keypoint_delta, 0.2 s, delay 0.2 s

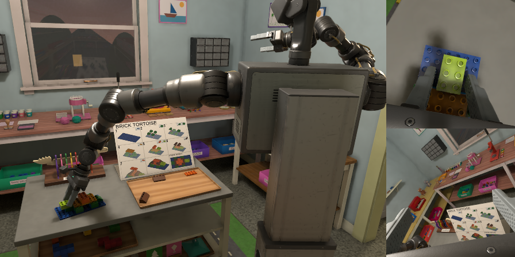R 297 42 1369, -82 16 54, 56 43 71, 110. L -513 688 1070, -39 87 -29, -60 0 80, 42. Base. Camera 738, 1 31 95, 100 -2 0

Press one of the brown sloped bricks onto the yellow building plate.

R498500500 L526463534488506514551507479 B500500500
